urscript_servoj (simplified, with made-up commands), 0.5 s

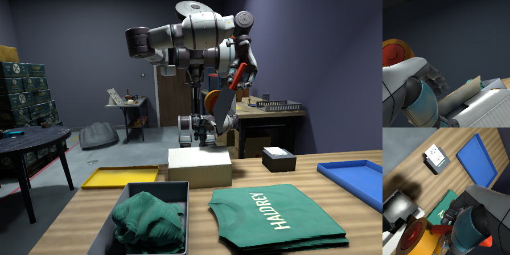R joints 101 15 -83 101 72 -97 -14, 615 87 424, 38 -62 -69, 12 77 -63, 17, tips 20 41 153, 31 78 154, 7 78 154. L joints -3 8 -28 121 -25 -21 26, 549 -53 153, 73 -28 -62, -58 21 -79, 65, tips 23 -16 153, 30 -101 154, 6 -101 155. Torso joints 561. Base. Camera 1473 -172 473, -96 8 -26, 9 100 -3
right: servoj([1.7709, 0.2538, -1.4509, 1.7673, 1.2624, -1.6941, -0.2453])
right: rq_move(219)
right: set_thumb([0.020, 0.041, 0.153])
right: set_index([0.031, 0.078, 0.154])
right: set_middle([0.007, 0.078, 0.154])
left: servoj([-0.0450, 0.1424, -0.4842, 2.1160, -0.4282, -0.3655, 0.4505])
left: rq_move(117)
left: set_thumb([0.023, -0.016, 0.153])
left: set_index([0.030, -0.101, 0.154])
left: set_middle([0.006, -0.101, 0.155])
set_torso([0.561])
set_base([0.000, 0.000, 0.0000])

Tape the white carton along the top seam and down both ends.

right: servoj([1.7679, 0.4725, -1.4496, 1.9175, 1.2729, -1.7031, -0.3277])
right: rq_move(252)
right: set_thumb([0.023, 0.069, 0.142])
right: set_index([0.030, 0.063, 0.149])
right: set_middle([0.007, 0.068, 0.150])
left: servoj([0.0040, 0.1713, -0.4921, 2.0983, -0.3902, -0.3988, 0.4536])
left: rq_move(70)
left: set_thumb([0.026, 0.004, 0.149])
left: set_index([0.030, -0.102, 0.154])
left: set_middle([0.006, -0.102, 0.155])
set_base([0.000, 0.000, -0.0001])
